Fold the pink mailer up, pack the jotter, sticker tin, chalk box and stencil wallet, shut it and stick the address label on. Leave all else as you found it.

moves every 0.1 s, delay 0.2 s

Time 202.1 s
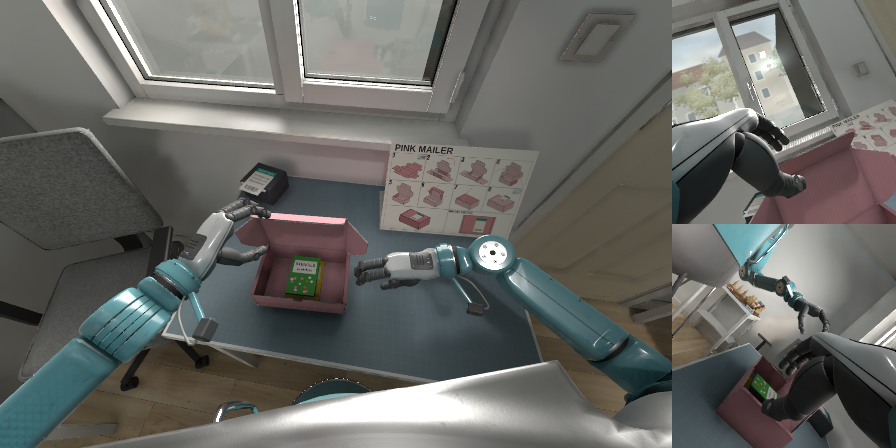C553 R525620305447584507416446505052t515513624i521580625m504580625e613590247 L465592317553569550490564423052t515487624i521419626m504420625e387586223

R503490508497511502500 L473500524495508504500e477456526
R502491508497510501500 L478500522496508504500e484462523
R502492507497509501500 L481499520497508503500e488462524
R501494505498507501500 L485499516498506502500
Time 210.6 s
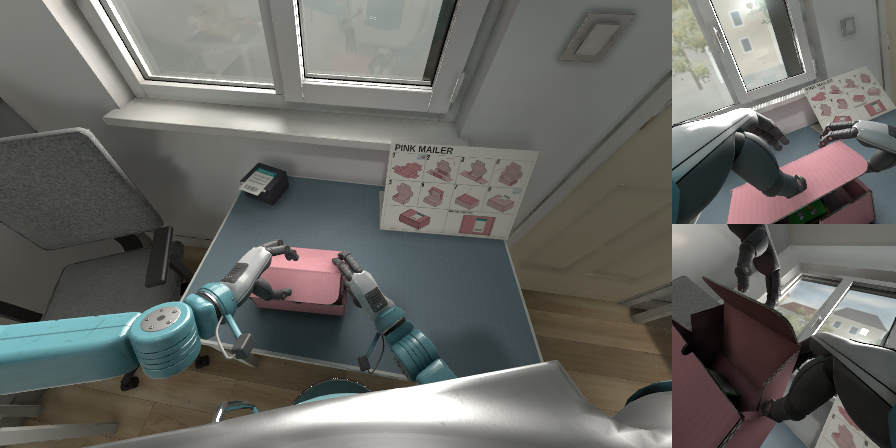C553 R507633315457558569469419549055t515513624i521583625m504583625e573605214 L479612305550582527491536407053t515487624i521419626m504419625e382569253

L500504502499500500500
L500512506497500500500
Rt501489500i500497499 L500518507497500500500e504500508
L500519506e504503505
L500518506501500500500t500497500i500502500m500501500
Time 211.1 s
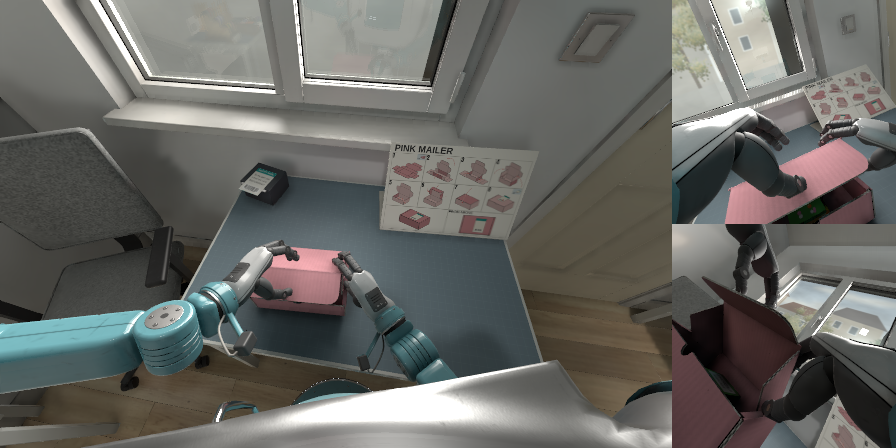C553 R507633315457558569469418549055t515513624i522583625m504583625e573605214 L479615306550583524491533406054t515488624i521419626m504419625e383569254

Rt501489500i499498500 L500518506504500500500t500492499i500504499m500502499
Rt501488500 L500516507507500500500t500487499i500507499m500504499
L500513507511499499500t500481497i500511498m500507499
Rt501487500i500500501 L500510506514499498500t500484498
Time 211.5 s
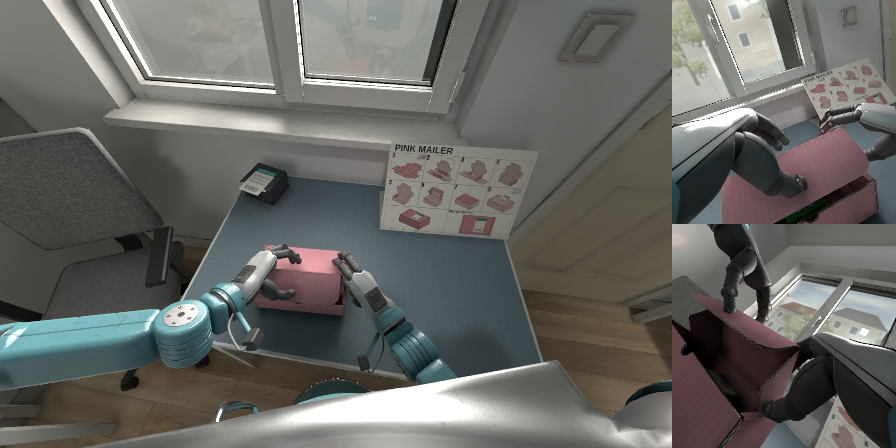C553 R507633315457558569469419549055t515512624i521581625m504583625e573605214 L479622308550582527491536407049t516485624i521422625m504420625e385573253

L501509505515500498500t499490499i500504500m500504500
Rt501487499 L500509505514500499500t499500500i500499501m500501500
Ri500501500 L500508504513500499500t499503500
Rt502486499 L500506503509500499500m500499500
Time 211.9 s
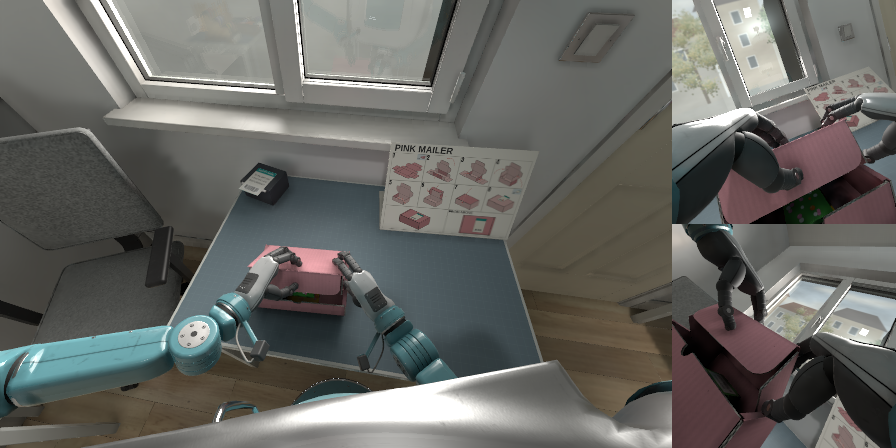C553 R507633315457558569469418549055t515512625i521581626m504583625e573605214 L479626311552575542492553416034t517475624i521428624m504425624e388580248

Lt498501500
Ri500501500 L500502502502500500500t498496500i499504499m500503500
hold
Rt502485499 L500501502500499500500
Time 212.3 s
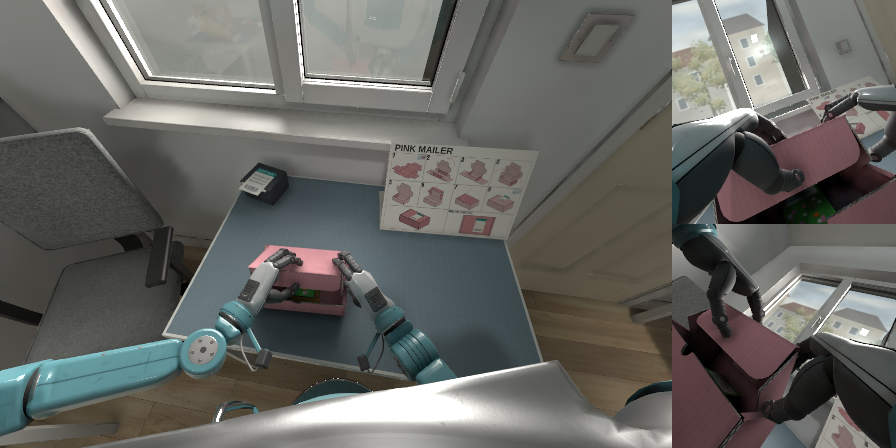C553 R507633315457558569469418549056t515512624i521582626m504583625e573605214 L479627312553569549492562422039t517479624i521426625m504424624e389582246

Li500503500
hold
Rt502485499
L500506500502500500500t500498500i500501500m500501500
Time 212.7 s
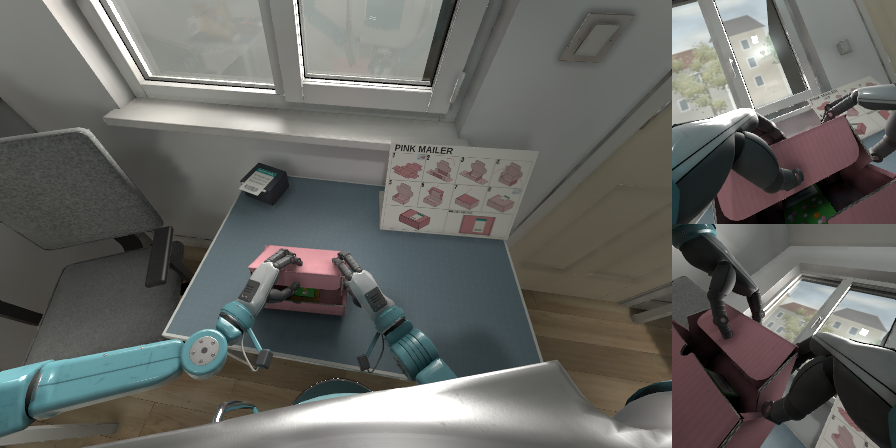C553 R507633315457558569469418549056t515511624i521583626m504583625e573605214 L479627312552569550492562422036t516478624i521428625m504426625e389583246

L499513497506500499500t500499500i500500499m500499500
L499518495506500499500t500501500i500499500
Rt502486499 L499518494504500500500
Rt502487499 L499513496498500500500
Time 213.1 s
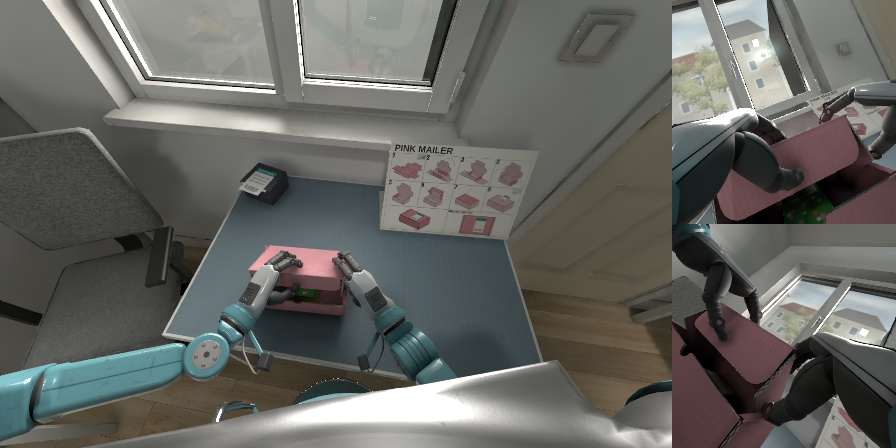C553 R507633315457558569469418549057t515511624i521583626m504583625e573605214 L479630311553566554493566426037t517478624i521427625m504425625e391585244

Rt503488499 L499507498490499501500t499501500i500499500m500499500
R502500499499500500500 L500502499485499502500t499505500i500495500m500496500
R505490497498500500500t503489499 L501501499484500502500t499505500i500494500m500496500
R509482496497500499500t502491499 L501501498484500501500t499505500i499493500m499496500
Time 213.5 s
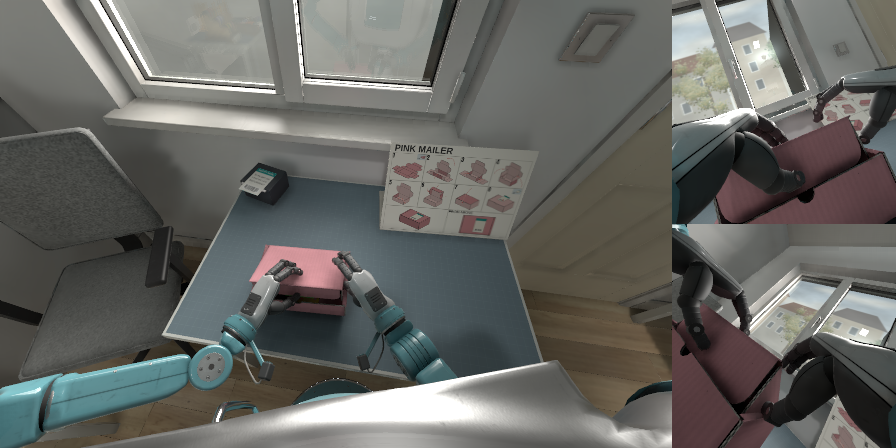C553 R507633315457558569469419549057t515511624i521583626m504583625e574605214 L479634309552570549493561421045t517483624i521425625m505421625e390585244

R514478497495501495500t500501500 L501502496484500501500t499504500i500495500m499497500
R515481500493501491500t498508501 L501504495484500502500t499504500i500496500m499497500
R514485502491501487500t498509501 L501506495483500502500m499498501
R513488504490501484500t498506501 L501509495481501502500i500498500
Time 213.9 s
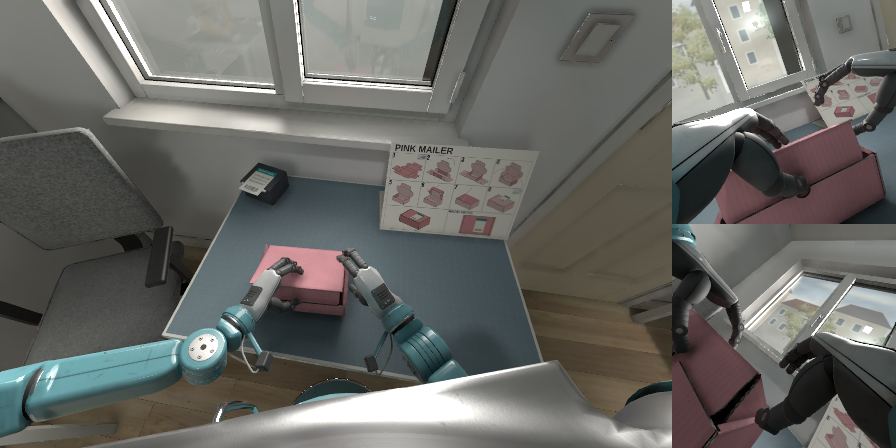C553 R511626314460564565465424554065t517503623i521583626m504583625e580603211 L479635307550580533492542410058t516489624i521418625m504414625e388581248

R513489504490501483500 L502510495481501501500e501478532
R512489504490501484500 L501510496485500501500m500503500e504472540
R512489504490501484500t500501500 L499509499490500501500m500504500e505477531
R513490504489501483500 L499508499495500501500m500505500e505487518
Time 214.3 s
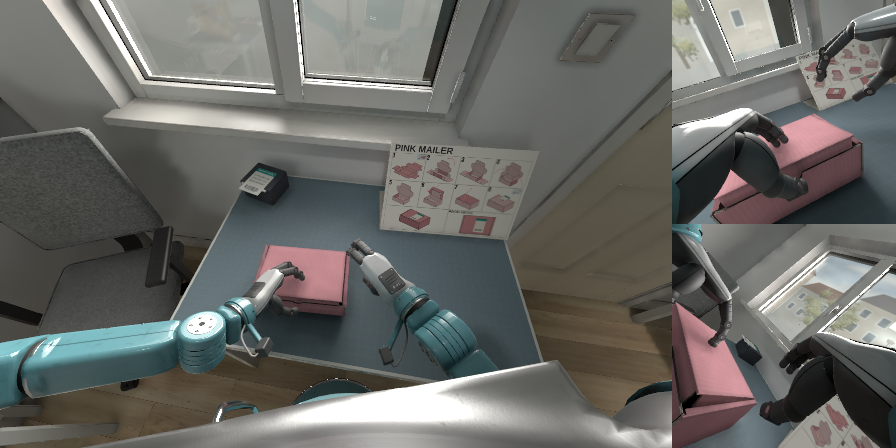C553 R518621315478580555451442565058t515510624i521583626m504583625e586603217 L480638304549586512491519402063t515491624i521416625m504410626e389572260

R513490504489501483500 L499507499497500501500m500505500e504492512
R510492503491501486500 L499508499497500501500m499506500e504495509
R505496502
Lm498506501
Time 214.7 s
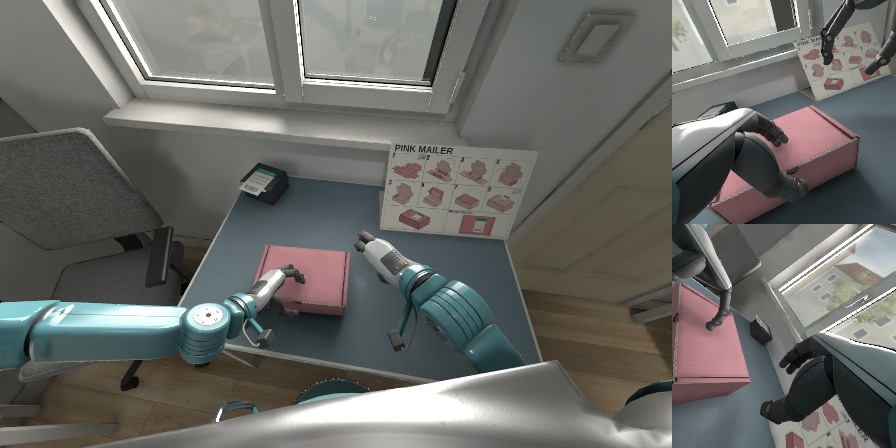C553 R524617316499590543441465572057t515511624i521583626m504583625e585607230 L479640304548588507491513401063t515491624i521416625m505411625e390568266

R500501500 Lm497507501
L500507497497500500500
Lm497508501
Lm497508501
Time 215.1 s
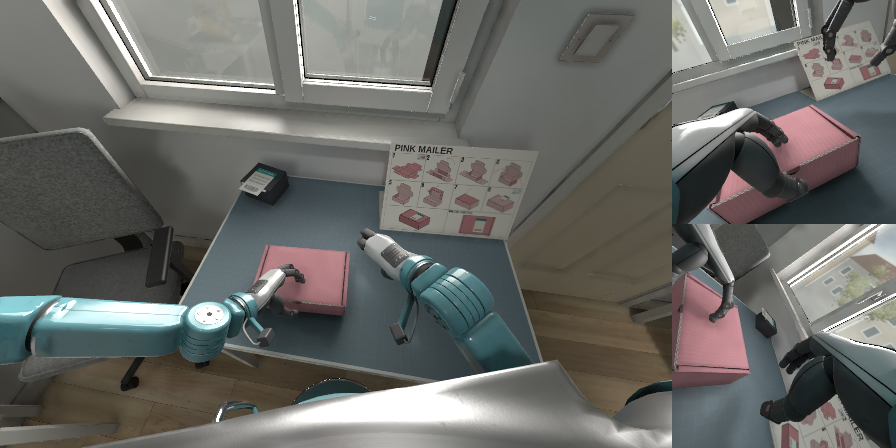C553 R525616316502591541440469573057t515511624i521583626m504583625e584607231 L479640304548588507490513401063t515491624i521416625m505412625e390568266

Lm497509501
hold
Lm497510501
hold
Lm497510501
R499501501499500499500t500502500i500498500m500498500 L499506497t500498500i500503500m498507500
R494502501497496499500t500508500i500493500m500492500 L498491499t500492500i500508500m499509500e504474521
R488503500495490498500t500512500i500488500m500488500 L496472501497500500500t500488500i500512500m500513500e511443541
R486504500494487498500t500512500i500488500m500488500 L488463512503499500500t500489500i500512500m501511500e506438533
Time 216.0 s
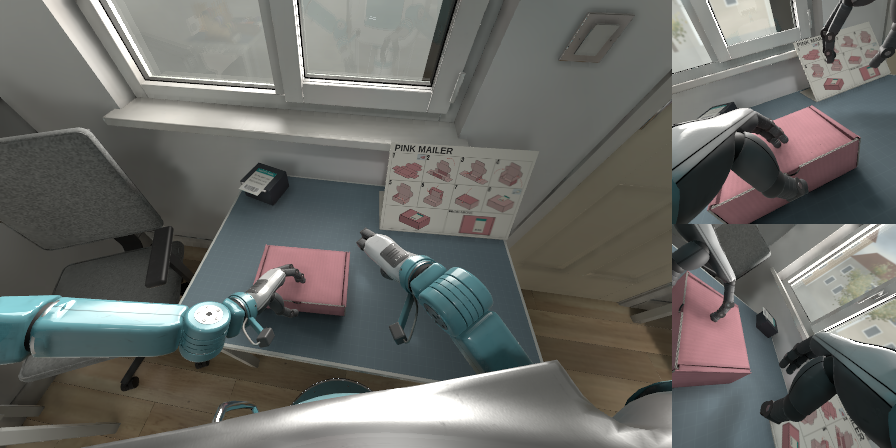C553 R524617316502592539438471573053t516513624i521581626m504581625e584607233 L479639303548588506490512401057t515489624i521418625m503416626e391564269

R485506499493486498500t500510500i500487500m500488500 L474470523508497500500t500490500i500510500m501512500e490461503
R482506498492485497500t500509500i500489500m500489500 L465478531512496499500t500492500i500504500m500506500e475489477
R482505499492485497500t500509500i500494500m500495500 L461483536514496499500t500497500i500503500m500506500e473501469
R482505499492485497500t500503500i500495500m500495500 L461486537515496499500t500497500i500502500e479502472
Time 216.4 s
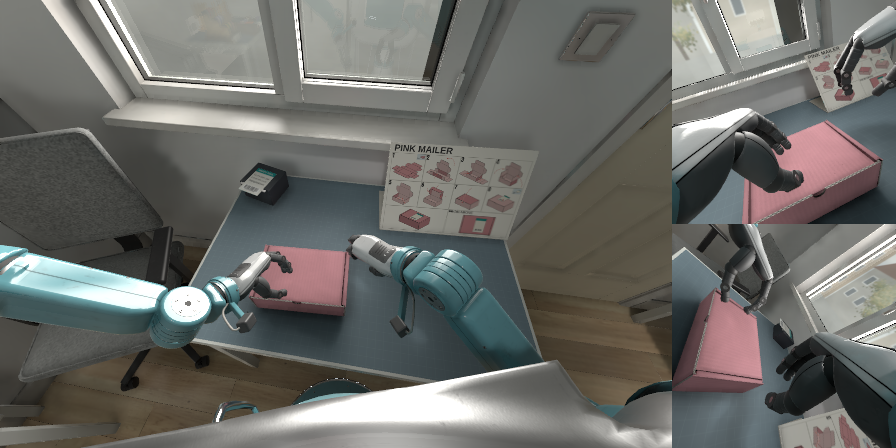C553 R517619315498596530423480561025t516526624i521566626m504566625e586607244 L469626312548586517494522403031t515477624i521431625m504430626e387548272

R483506499492485498500t500504500m500498500 L462486536515496499500t500497499i500504499m500503499e483505473
R482506499492485498500t500501499i500496499 L461487536514495499500t500499500i500501500m500501500e485509474
R482506499492485497500t500509498i500493498m500497499 L460488536514495499500e489508480
R482505499492485497500t500501500i500499500m500499500 L468490528511496499500e494505488
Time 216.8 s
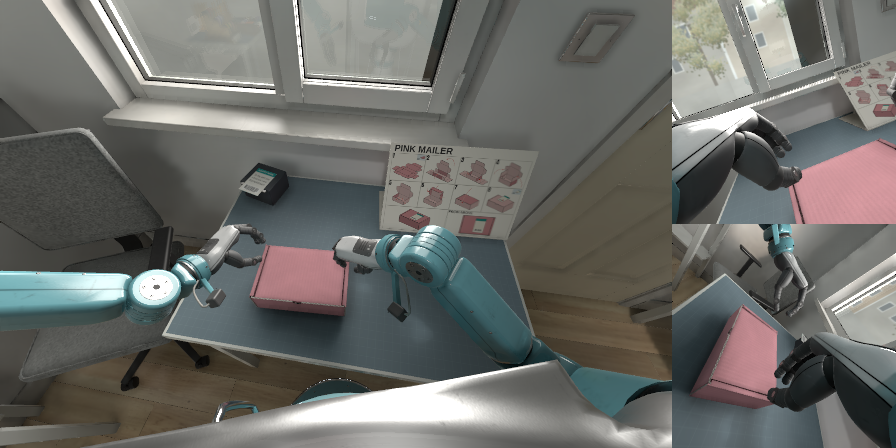C553 R509622314497598518411489544015t516531624i521561626m504561625e584606257 L453620329547580537500542409025t515473624i521434625m504433625e379550261

R483505500492485498500t499500501i500502501 L485495513506498500500
R482506499492485498500i500504501m500501500 L497499503
R482506499492485497500m500501500
R486504499494488498500
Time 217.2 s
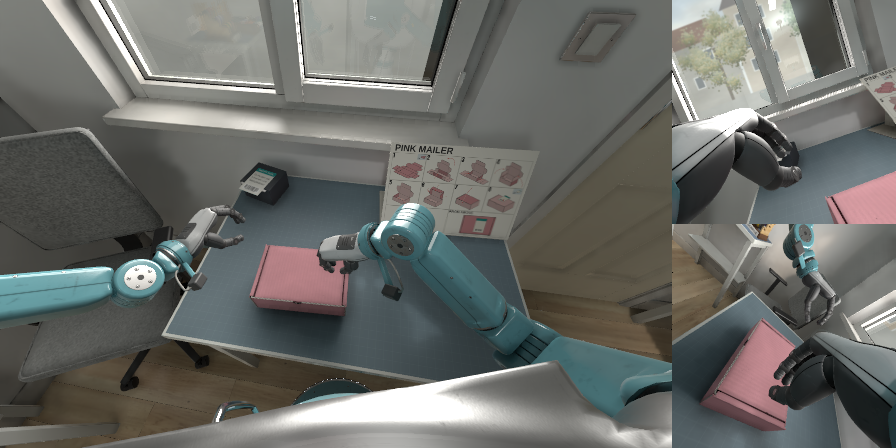C553 R502624313499600506403497524013t515532625i521560626m504560625e578604268 L444617336546576547503551414026t515474624i521433625m504433626e378551257

R493502500
R499501500499499500500
R500500500
hold
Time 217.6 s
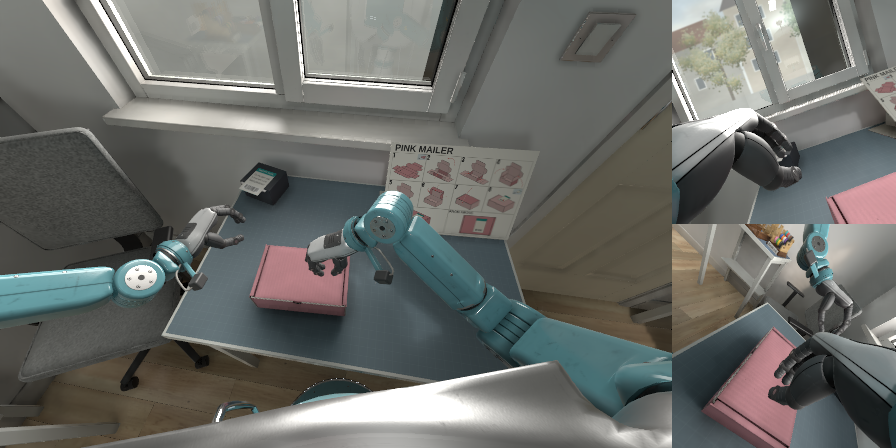C553 R498625313500600500401500513014t515532625i521561626m504561625e575602272 L445617336546576547504551414026t515474624i521433625m504433626e378551258

L500500500 B500502497
B499506488
B497512476
B496519464
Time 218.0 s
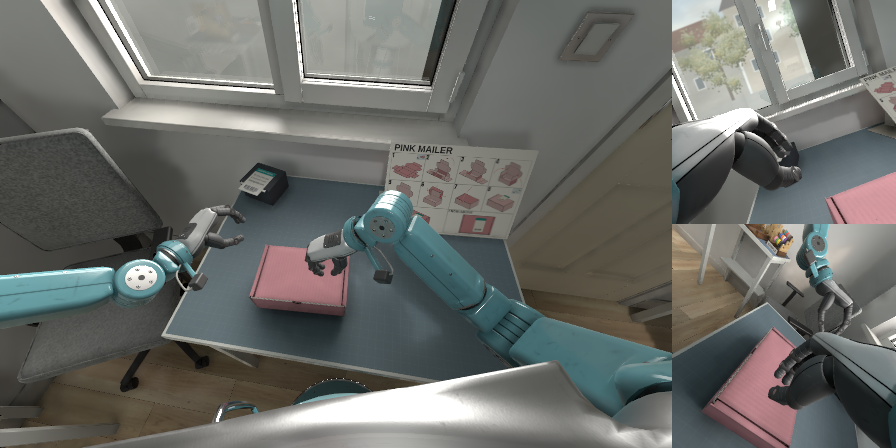C553 R498625313500600500401500514014t515532625i521561626m504561625e574602272 L445617336546576547503551414026t515474624i521433625m504433626e378551257

B495525453
B495529443
B495533435
B494536430
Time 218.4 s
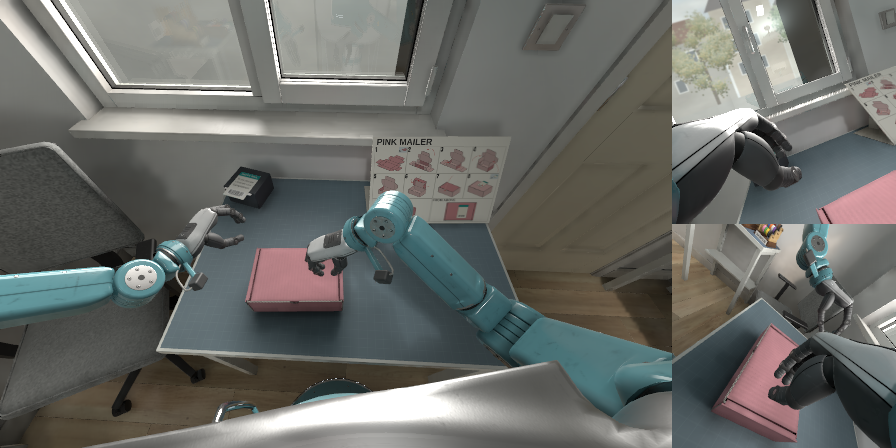C553 R498625313500600500401500514014t515532625i521561626m504561625e575602272 L445617336546576547504551414026t515474624i521433625m504433626e378551258

B494537426
B494538425
B494538426
B494537428
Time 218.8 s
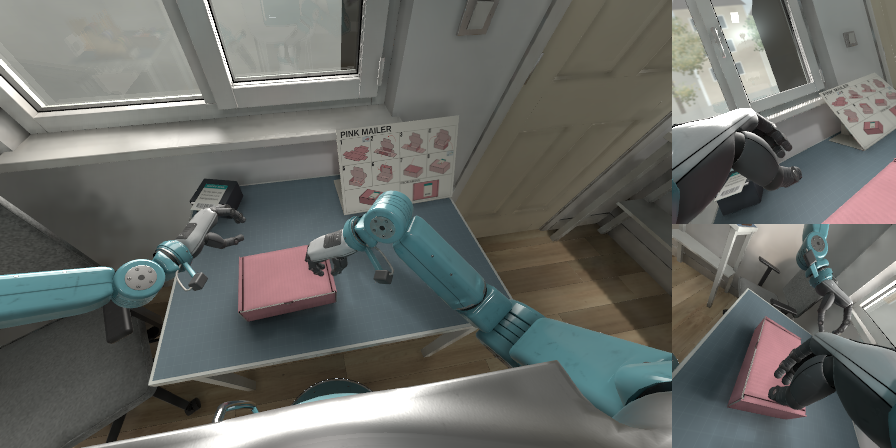C553 R498625313500600500401500514014t515532625i521561626m504561625e575603273 L445617337546576547503551414026t515474624i521433625m504433626e378551258

B495534433
B495530441
B496525450
B496520460
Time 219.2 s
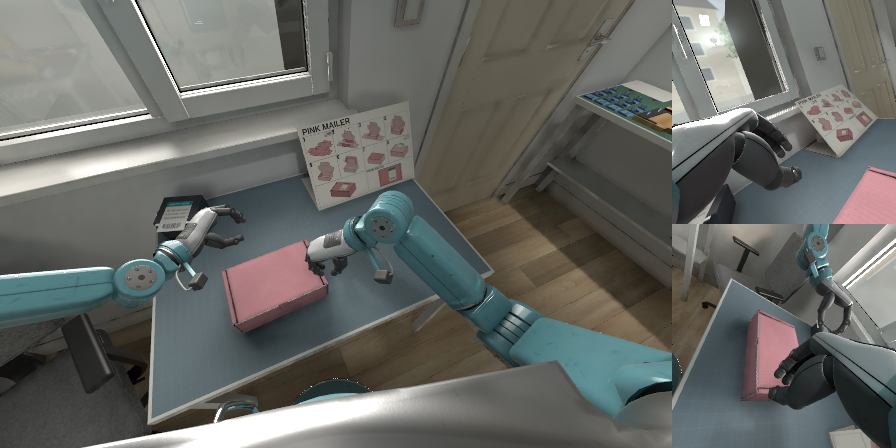C553 R498625313500600500401500514014t515532625i521561626m504561625e575602272 L445617336546576547503551414026t515474624i521433625m504433626e378551258

B497515471
B498508483
hold
hold
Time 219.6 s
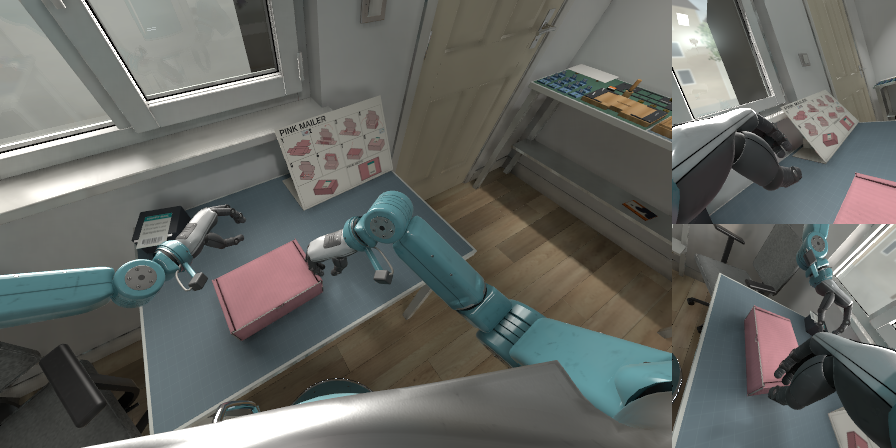C553 R498625313500600500401500514014t515532625i521561626m504561625e575603273 L445617336546576547504551414026t515474624i521433625m504433626e378551258

hold
hold
hold
hold
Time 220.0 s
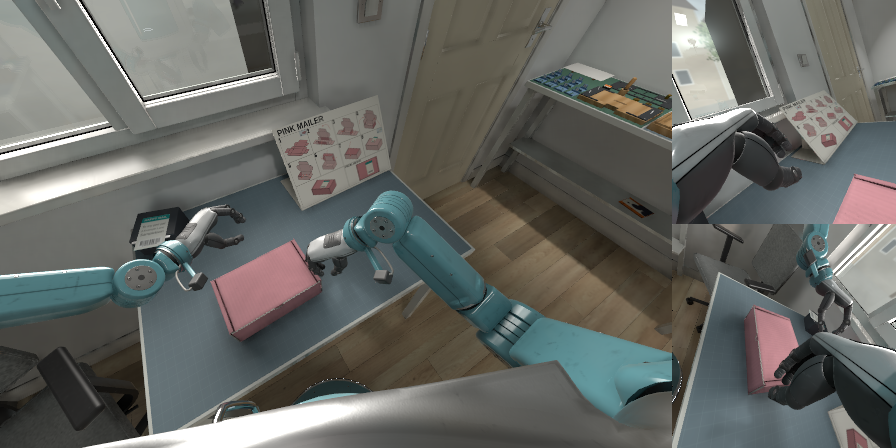C553 R498625313500600500401500514014t515532625i521561626m504561625e575602272 L445617336546576547504551414026t515474624i521433625m504433626e378551257

hold
R500499500 L500499500
Re499504503 Le498501499
Re499509505 L500499500e496504499
Re498512507 Le495506498
Re497514509 Le494506498
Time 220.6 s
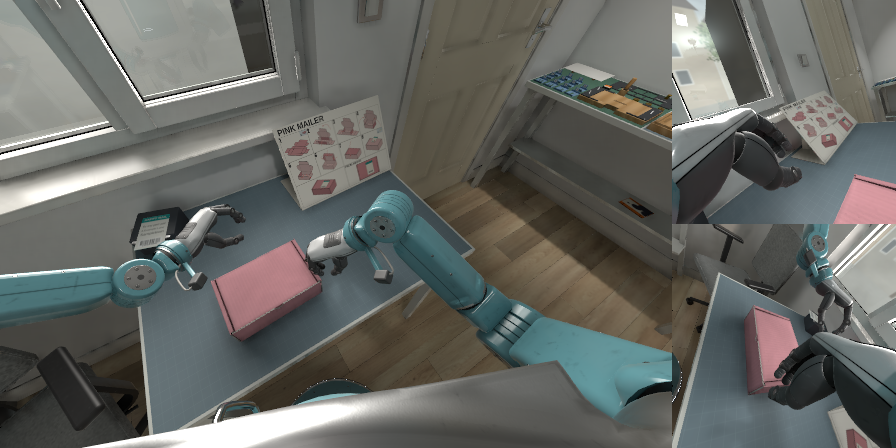C553 R498624312500600500401500514014t515532625i521561626m504561625e575603273 L445616336546576547503551414026t515474624i521433625m504433626e377550257

Re497516510 Le494508498
R500499500e496517511 Le493509497
Re495517512 Le493509497
Re495518513 Le494509497
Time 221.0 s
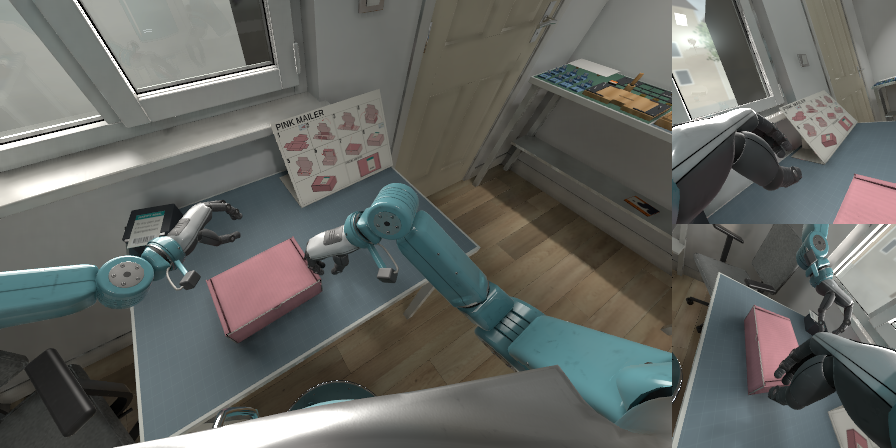C553 R498617310500600500401500514014t515532625i521561626m504561625e574603274 L445608333546576547504551414026t515474624i521433625m504433626e375547253

R500500500e495518513 Le494510497
Re494516513 L500500500e495510497
Re495514511 Le496509498
R500500500e495511509 L500500500e497507498
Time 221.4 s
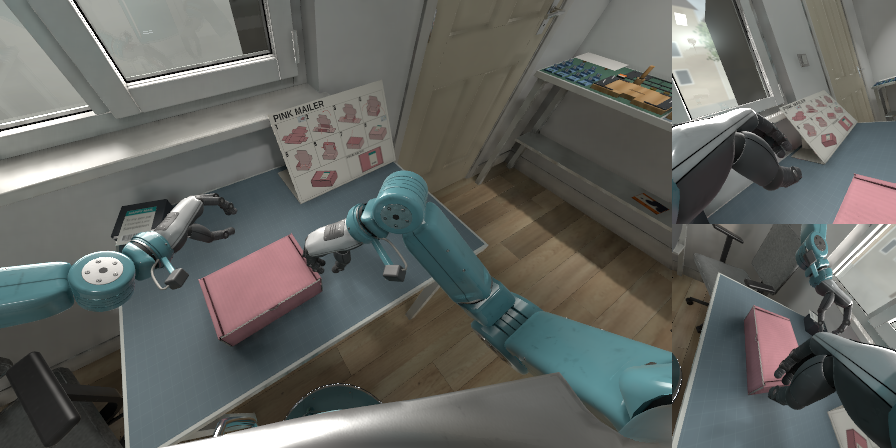C553 R499608307500600500401500514014t515532625i521561626m504561625e572601276 L446600330546576547504551414026t515474624i521433625m504433626e373542249

R500501500e497508506 L500501500e498505499
R500501500e498504503 Le499503500
hold
hold
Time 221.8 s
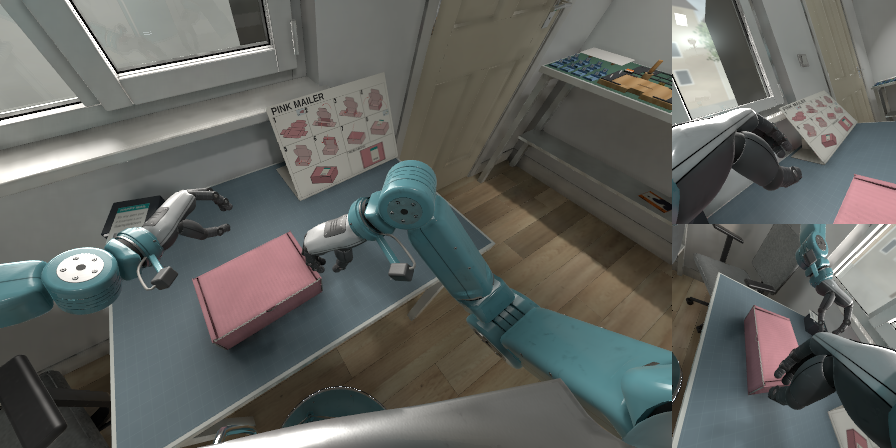C553 R499603304500600500401500514014t515532625i521561626m504561625e571600277 L446595328546576547503551414026t515474624i521433625m504433626e372539246

hold
L480501496504499500500
L459501492508498499500
L448501489510497499500
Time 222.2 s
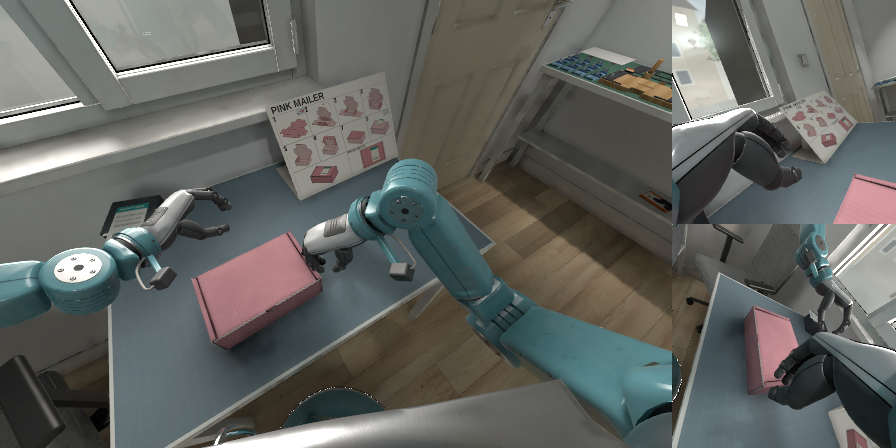C553 R499603304500600500401500514014t515532625i521561626m504561625e571600277 L443595327545575549504553415026t515474624i521433625m504433626e371540243

L449501489510497499500
L450502490510497500500
L450502489510497500500
L451501489510497499500
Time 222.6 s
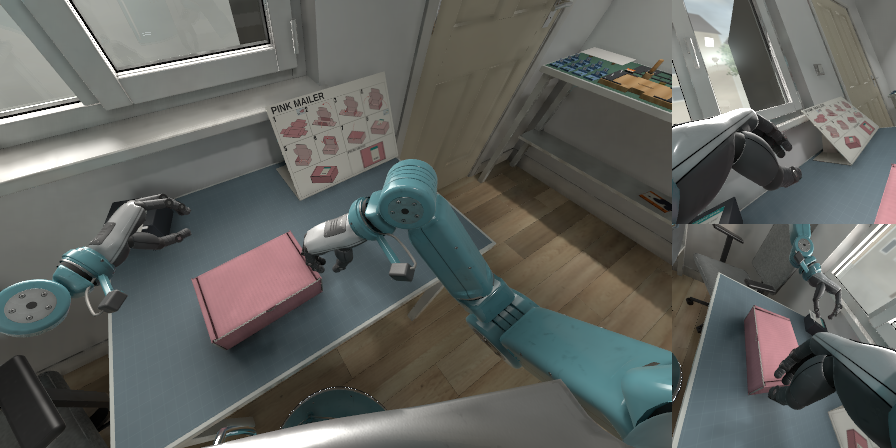C553 R499603304500600500401500514014t515532625i521561626m504561625e571600277 L421595323544566561508565424026t515474624i521433625m504433626e368542225

L451501489509498499500
L451501490509498499500
L451501490510497500500
L451502489510497500500
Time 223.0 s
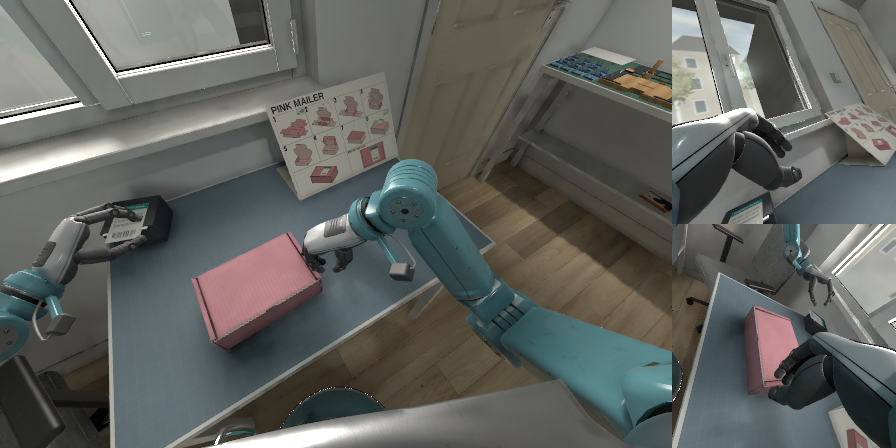C553 R499603304500600500401500514014t515532625i521561626m504561625e571600277 L400595319542557571512574434026t515474624i521433625m504433626e368541218

L454502490509498499500
L472501494506499499500
L490500499502499500500
hold
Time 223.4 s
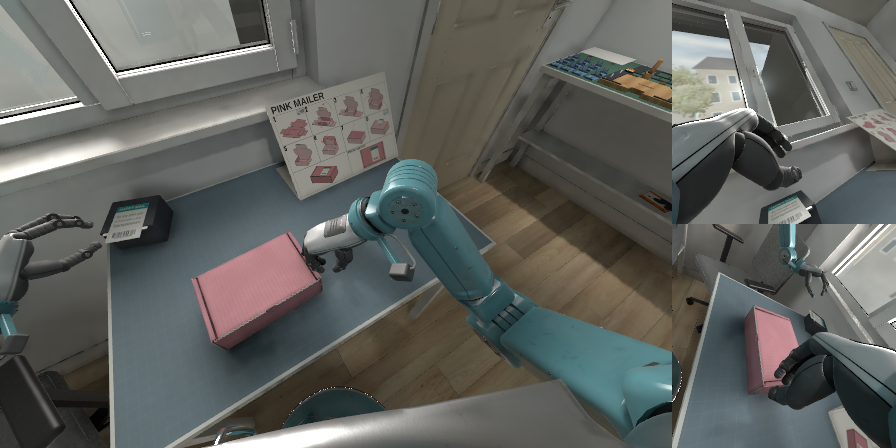C553 R499603304500600500401500514014t515532625i521561626m504561625e571600277 L382595315540547579514582444026t515474624i521433625m504433626e368542218

hold
L501500500
hold
L498510503
L493527508
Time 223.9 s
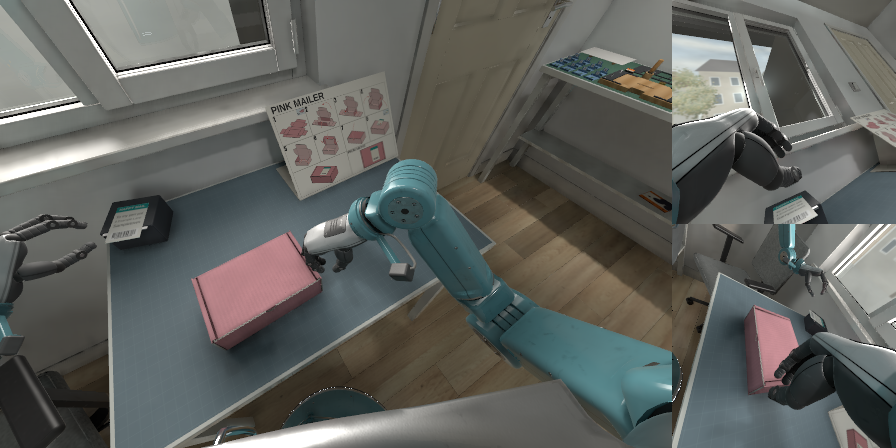C553 R499603304500600500401500514014t515532625i521561626m504561625e571600277 L382595316539547579514582444026t515474624i521433625m504433626e368542218

L490541513
L489544514e509528542
L491540516500500500500
L493532519
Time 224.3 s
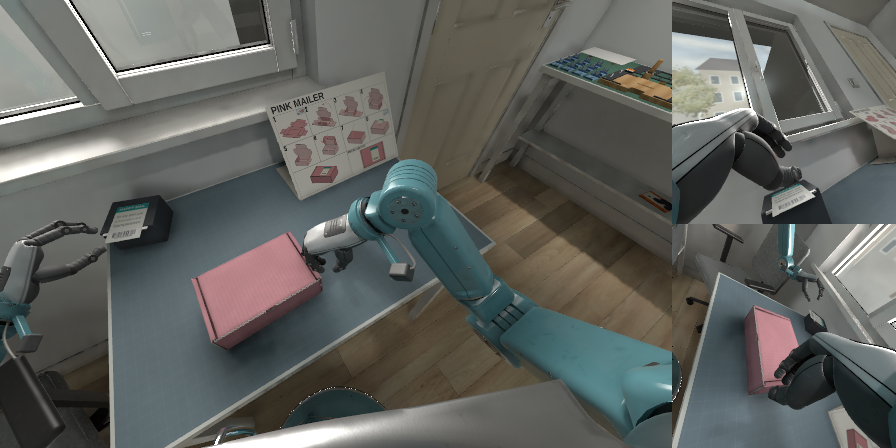C553 R499603304500600500401500514014t515532625i521561626m504561625e571600277 L379607319540547579514582444026t515474624i521433625m504433626e370551231

L494523520
L495513519
L495505517
L495502517
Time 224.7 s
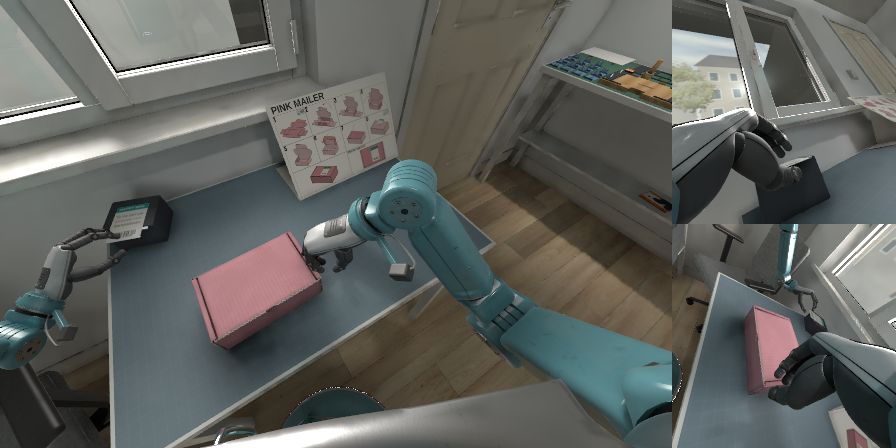C553 R499603304500600500401500514014t515532625i521561626m504561625e571600277 L376619327540547579514582445026t515474624i521433625m504433626e376561243

L496500513
hold
hold
L500500500
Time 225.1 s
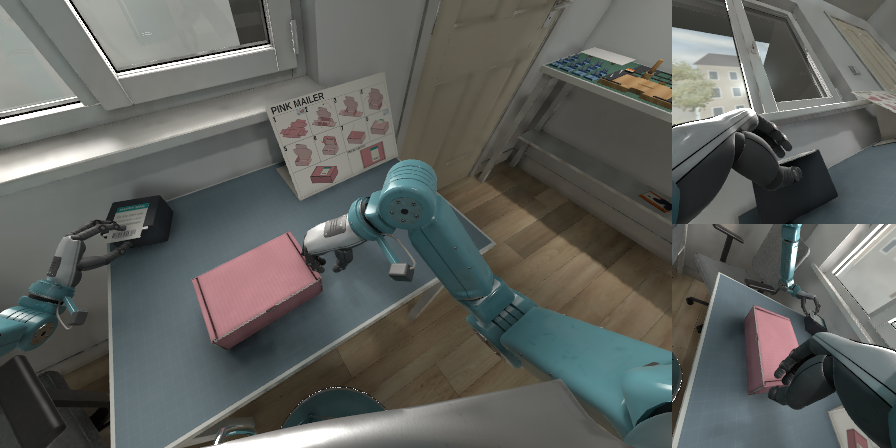C553 R499603304500600500401500514014t515532625i521561626m504561625e571600277 L374620333540547579514582444026t515474624i521433625m504433626e379564247

Lt500495500i500504500m500506500
hold
Lt500495500i500505500m500506500
Lt500495500i500505500m500506500
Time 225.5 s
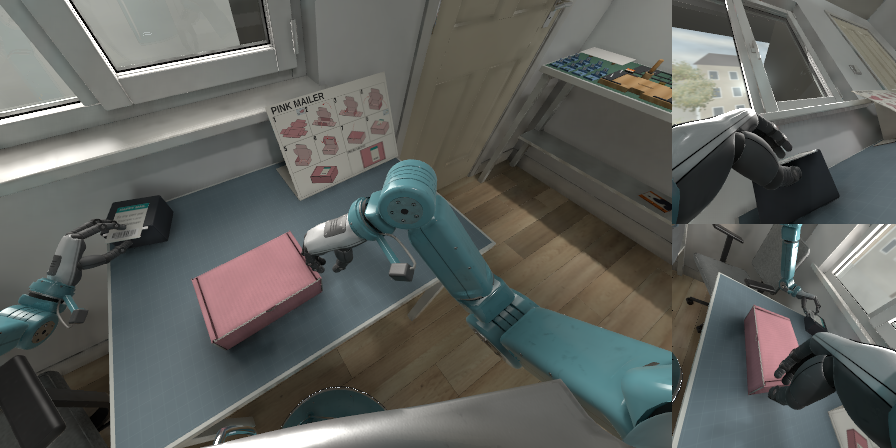C553 R499603304500600500401500514014t515532625i521561626m504561625e571600277 L374620333540547579514582444020t515471624i521435625m504437626e378564247

Lt500495500i500505500m500506500
Li500505500m500501499
Lt500495500i500505500
Lt500495500i500505500
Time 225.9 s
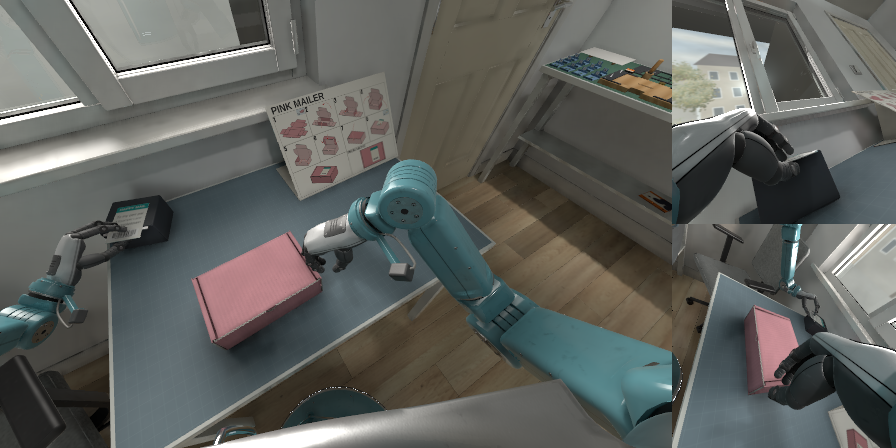C553 R499603304500600500401500514014t515532625i521561626m504561625e571600277 L374620333539547579514582445010t515466625i521441625m504440627e378564247

Lt500495500i500505500
L500500500t500495500i500505500
Lt500495500i500505500
Lt500494498i500504498m500503499
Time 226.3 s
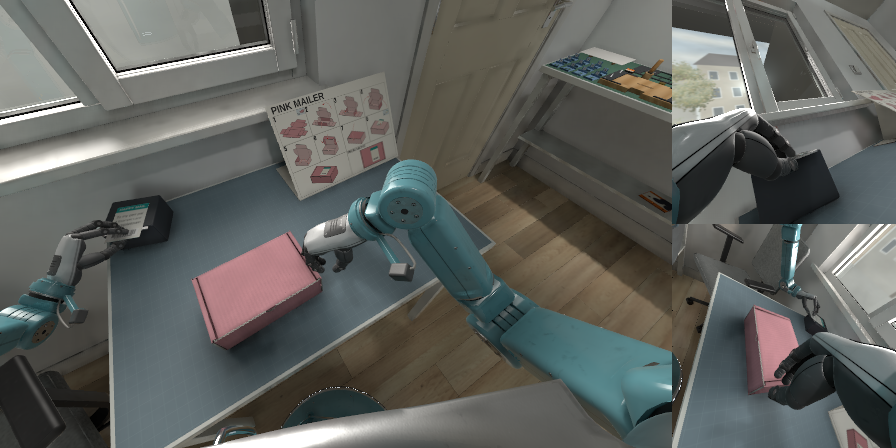C553 R499603304500600500401500514014t515532625i521561626m504561625e571600277 L374620333540547579514582444004t515461625i521446626m504439625e378564247

Lt501487494i499509495m500505498
Lt502483492i499512493m500506497
Lt501485493i499513494
L500501500m500506498
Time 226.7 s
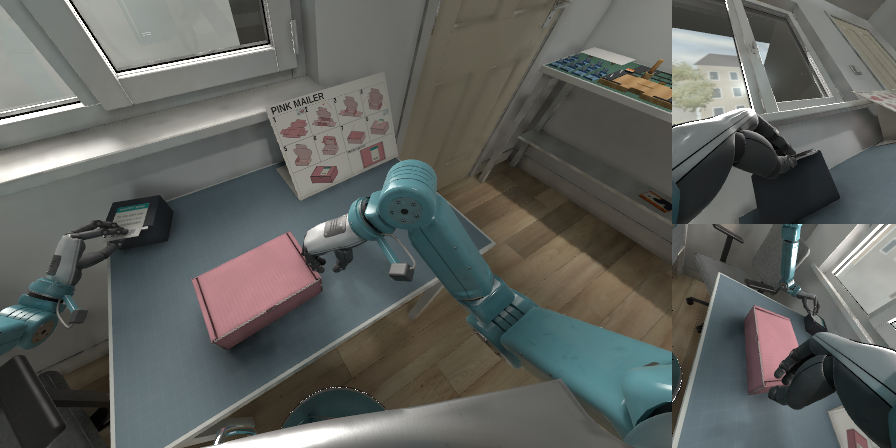C553 R499603304500600500401500514014t515532625i521561626m504561625e571600277 L374620333540546579514582445000t516458623i521446625m504441625e378564247

Lt501487495
L500500500i498513495
L500500500
L500499500
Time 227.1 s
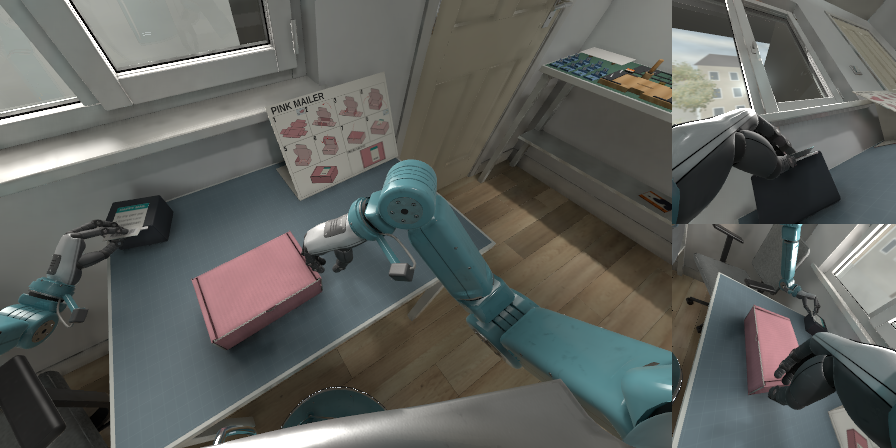C553 R499603304500600500401500514014t515532625i521561626m504561625e571600277 L374619334539546579514582445000t516457623i522447625m504442625e378563247

L500499500
L499498500t501488496i499511496m500503499
Lt501491497i499509497m500501500
Li499509496
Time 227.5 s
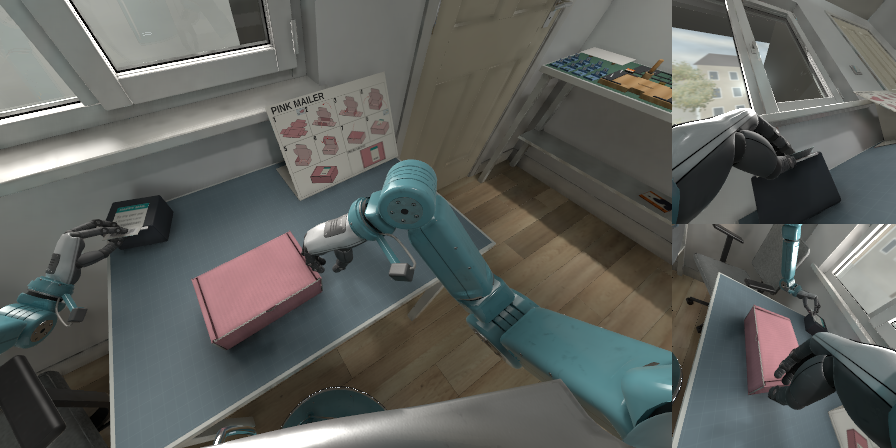C553 R499603304500600500401500514014t515532625i521561626m504561625e571600277 L374619334540547579514582444000t515457623i521447625m504443624e378563246

hold
hold
hold
hold
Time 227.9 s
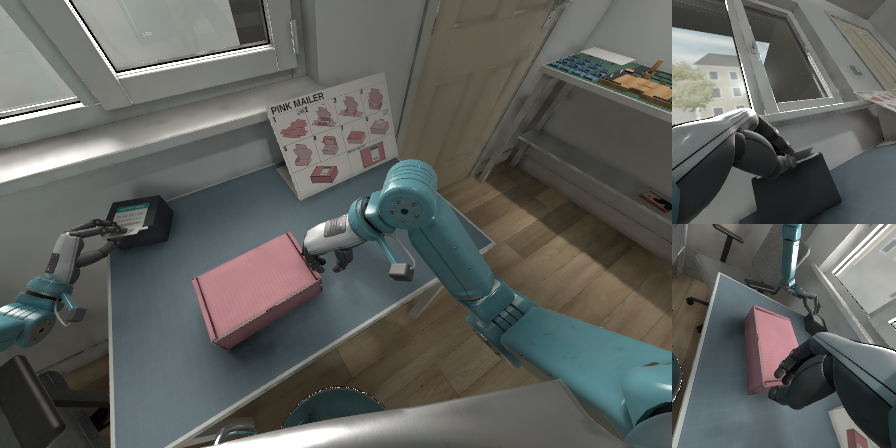C553 R499603304500600500401500514014t515532625i521561626m504561625e571600277 L374618334540547579514582444000t515458624i521447625m504443625e378563246

L500495498
L501489495
L502483491t501490496i499510496
L503479489t501492497m500502499
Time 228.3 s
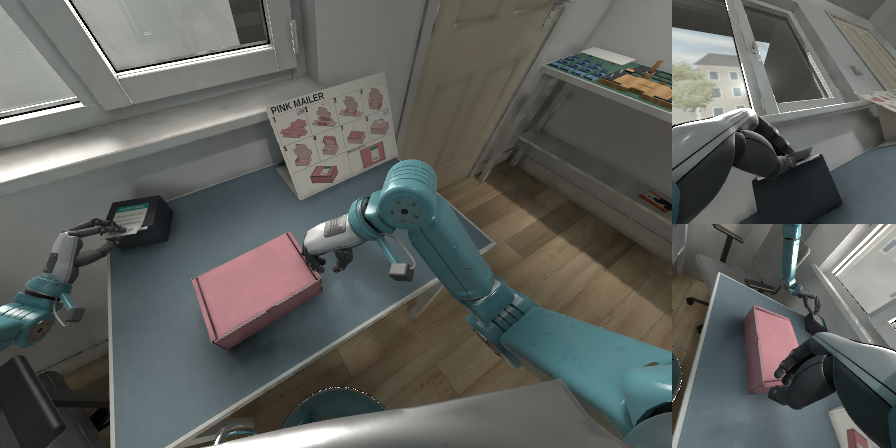C553 R499603304500600500401500514014t515532625i521561626m504561625e571600277 L374616333539547579514582444000t515457623i521448625m504443625e376560244

L503478487
L504477484t501491496
L506476476t502489496i500510496
L508475468t502490496i500509496
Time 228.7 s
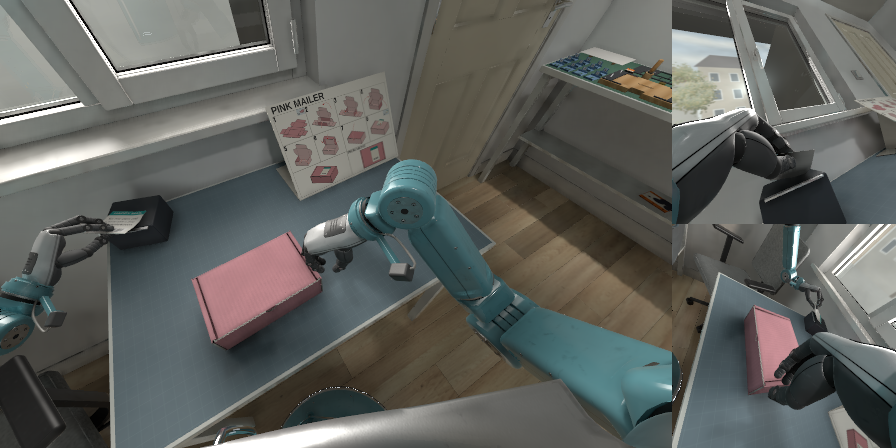C553 R499603304500600500401500514014t515532625i521561626m504561625e571600277 L376607327539547579514582444000t515457623i520448625m504443625e371552235

L511475461t502489496i500510496
R498500502500499500500 L514476460t502487495i499511495m500503498
R489502515500495500500 L526481466500500499500t502486494i499512495
R480503530500490500500e492483529 L538486476500499499500
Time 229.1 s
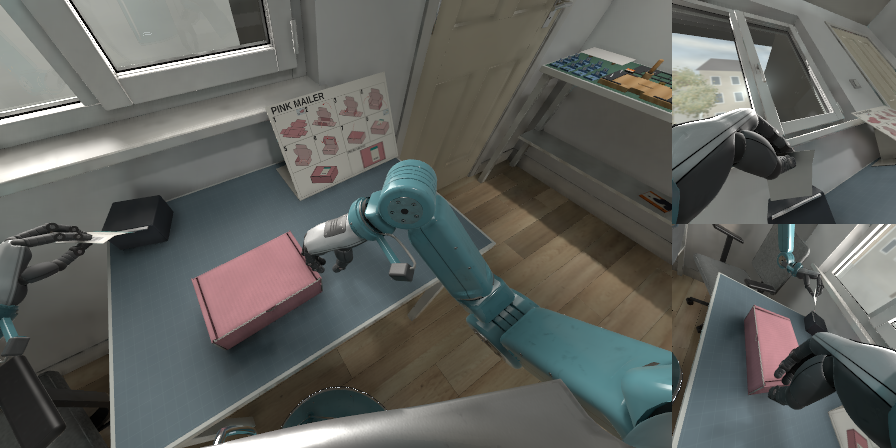C553 R499603305500600500401500513014t515532625i521561626m504561625e571600277 L380597312539547579514582444000t515457623i521448625m504443624e368542217

R475504537500487500500e493474538 L548493490501498498500
R475505538500487500500e491470537 L554498501501498498500
R474504538500487501500e486468533 L557500506501498498500
R474504538500487501500e478470528 L556500507500498498500
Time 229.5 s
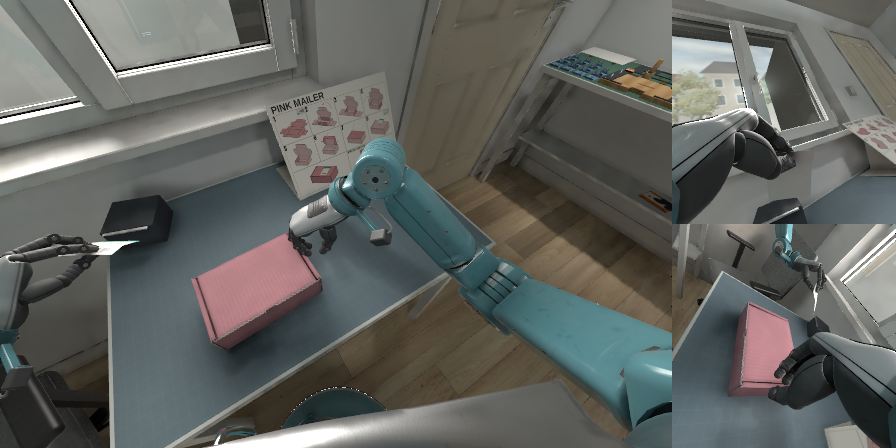C553 R490605318501600500400501497014t515532625i521561626m504561625e567590290 L399593306537546581518582445000t515457623i521448625m504443624e368539211

R475504538501487501500 L556500507500498498500
R476504535501488500500 L556501506500498499500
R485502521501492500500 L556501506501497499500e506524543
R494501507 L556501507501497499500e511527549
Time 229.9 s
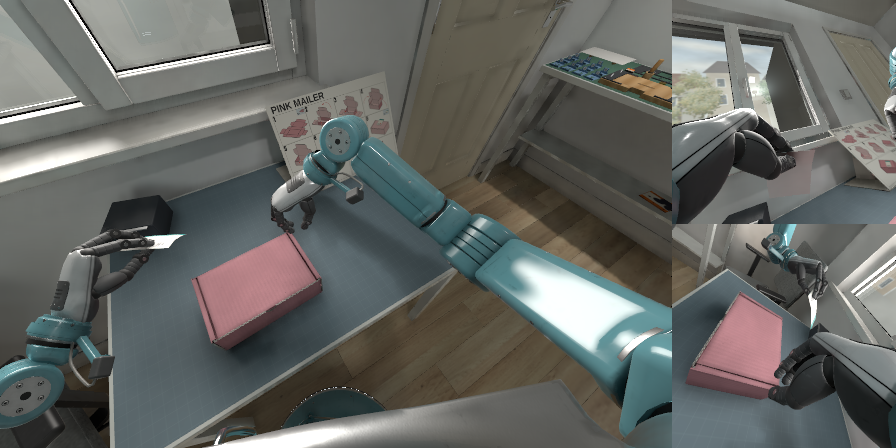C553 R479606334500600499402500478014t515532625i521561626m504561625e555577301 L423593309536545582522582446000t515457623i521448625m504443624e369546223

L556500507501498499500t502489496i499510495m501502499e517531550
L556500507500498498500t501492497i499509496m501501500e523533549
L556500507500497498500
L556500506500497499500
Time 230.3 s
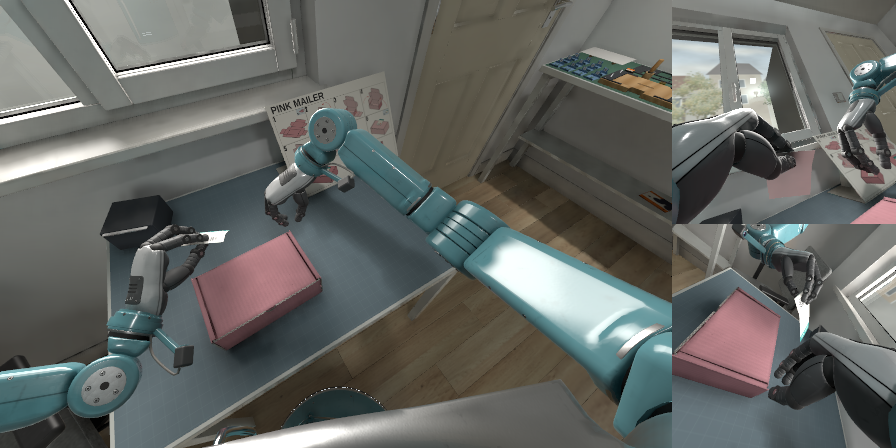C553 R478607336500600500403500475014t515532625i521561626m504561625e553576301 L447593312533543584526581448000t515457623i521448625m504443624e375559244

L556500506500497499500m500502499
L552500506501497499500e545532535
L533500504e531518522
L513500501
